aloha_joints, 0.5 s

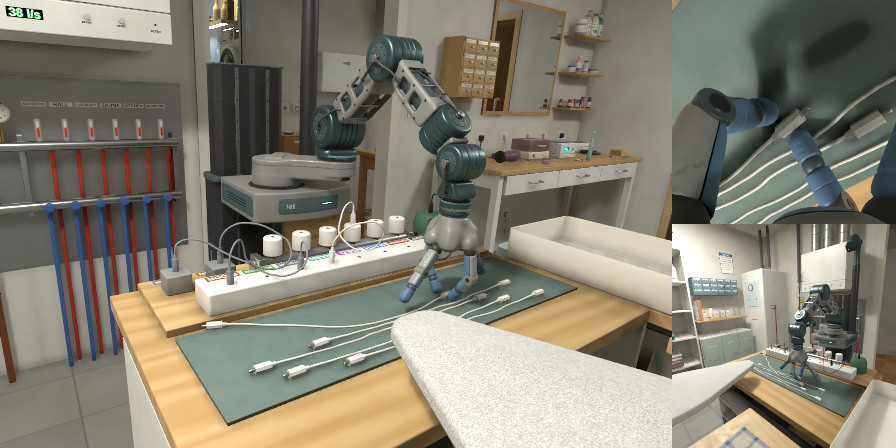R joints -48 48 45 93 0 42 -6, 599 121 805, 0 0 -100, 99 11 0, 21, tips 0 -20 158, 124 0 138, 0 20 158, -124 0 138. Torso joints 586. Base. Camera 1179 -541 1180, -80 53 -28, 54 84 4
[-0.837, 0.839, 0.792, 1.625, 0.006, 0.728, -0.111, 0.13, 0.000, -0.020, 0.158, 0.124, 0.000, 0.138, 0.000, 0.020, 0.158, -0.124, 0.000, 0.138, 0.586, 0.000, 0.000, 0.000]

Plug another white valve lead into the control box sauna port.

[-0.832, 0.834, 0.801, 1.616, 0.006, 0.727, -0.111, 0.09, 0.000, -0.015, 0.158, 0.123, 0.000, 0.138, 0.000, 0.015, 0.157, -0.124, 0.000, 0.138, 0.586, 0.000, 0.000, 0.000]
